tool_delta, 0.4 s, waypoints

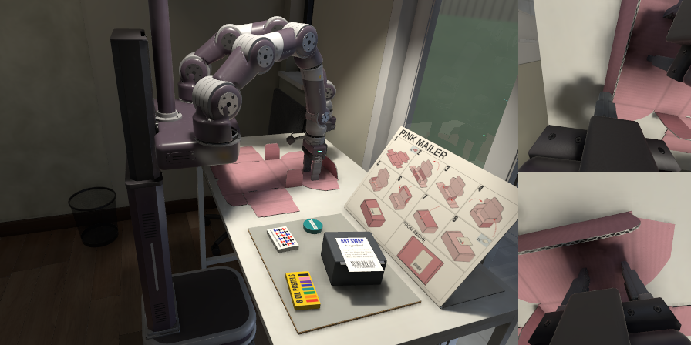R 215 598 1168, 0 100 0, 30 0 -96, 60. L 260 548 1303, 1 100 1, -95 1 -31, 0. Base. Camera 1433, 2 46 89, 100 -4 0

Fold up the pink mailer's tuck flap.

R499500513500500500501 L500533525498500500500 B500500500
